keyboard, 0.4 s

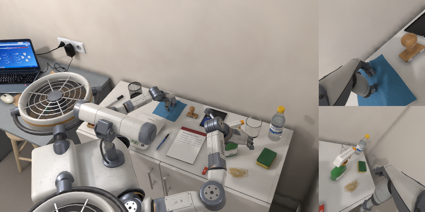R 214 1070 806, 0 100 0, 96 0 29, 96, tips 15 -12 123, 21 106 124, 4 106 125, -13 107 122, -28 104 102. L -62 1288 1288, -1 100 2, -53 1 -85, 27, tips 15 -26 124, 23 -68 125, 6 -68 125, -10 -40 66, -22 -39 59. Camera 1303, -7 70 71, 100 10 0

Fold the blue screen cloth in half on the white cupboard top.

L> x18 thumb 1 -14 -3 index -1 8 -2 middle 0 7 -2 ring 0 0 -2 little 1 0 -2
